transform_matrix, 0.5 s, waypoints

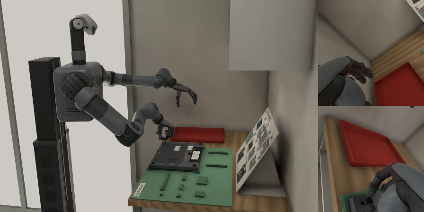R 446 218 50, 0 0 -100, 84 55 0, 4, tips 17 31 108, 25 57 109, 6 45 64, -13 42 57. L 573 401 214, 18 6 -98, -98 1 -18, 85, tips 17 4 124, 28 -97 125, 6 -98 125, -17 -97 121. Base. Camera 453 -1560 666, -2 97 -23, 100 2 -3
right matrix: -0.548 0.836 0.000 0.446 0.836 0.548 0.002 0.218 0.002 0.001 -1.000 0.050; gripper: 0.004; thumb: 0.017 0.031 0.108; index: 0.025 0.057 0.109; middle: 0.006 0.045 0.064; ring: -0.013 0.042 0.057
left matrix: 0.003 -0.983 0.185 0.573 -0.998 0.009 0.061 0.401 -0.061 -0.184 -0.981 0.214; gripper: 0.085; thumb: 0.017 0.004 0.124; index: 0.028 -0.097 0.125; middle: 0.006 -0.098 0.125; ring: -0.017 -0.097 0.121
base: 0.000 0.000 0.000

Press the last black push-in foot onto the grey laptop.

right matrix: -0.558 0.830 0.002 0.446 0.830 0.558 0.006 0.223 0.004 0.005 -1.000 0.047; gripper: 0.000; thumb: 0.018 0.037 0.105; index: 0.025 0.052 0.106
left matrix: 0.002 -0.983 0.185 0.573 -0.998 0.009 0.061 0.400 -0.061 -0.184 -0.981 0.215; index: 0.028 -0.098 0.125; ring: -0.018 -0.098 0.121
